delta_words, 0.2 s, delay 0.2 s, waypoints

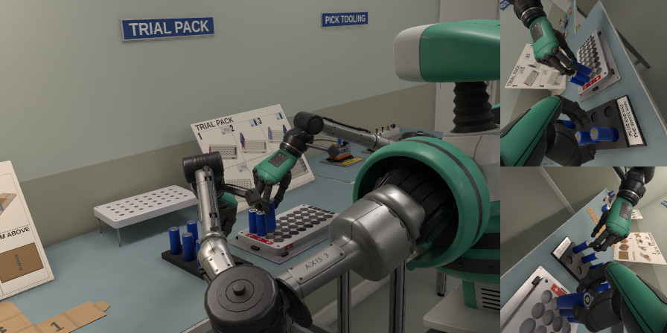R 25 415 1102, -19 96 21, -73 0 -68, 19, tips 16 31 124, 24 65 125, 6 65 125, -10 43 56, -22 42 51. L -98 425 955, -28 95 13, -41 0 -91, 32, tips 15 -23 124, 24 -70 125, 6 -70 125, -10 -40 66, -21 -39 59. Base. Camera 529, -2 27 96, 100 6 0

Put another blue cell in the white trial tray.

R down 16 tipaway 0 close 14t501516495i499492498m500492497r500500500l501499501 L right 1 up 1 tipaway 0t500500500m500501500r500500500l500500499 B500500500
